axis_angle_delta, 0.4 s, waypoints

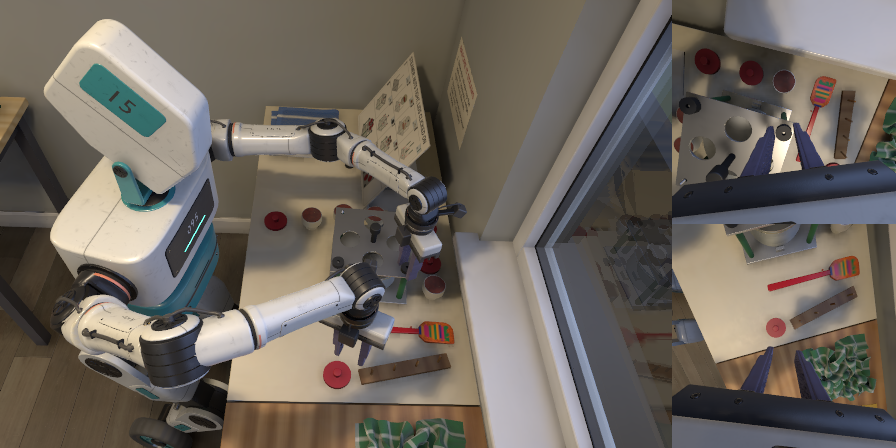R 520 -120 192, 0 0 -100, 98 -17 0, 40. L 597 146 152, 0 0 -100, 59 -81 0, 35. Base. Camera 558 -571 1172, -12 61 -78, 97 25 5

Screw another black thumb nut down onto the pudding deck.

right position: 0.0 0.0 0.0; rotation: -0.59 -0.09 0.80 0.3
left position: 0.0 0.0 0.0; rotation: 0.00 0.00 1.00 49.7; gripper: 0.0
base: 0.0 0.0 0.0
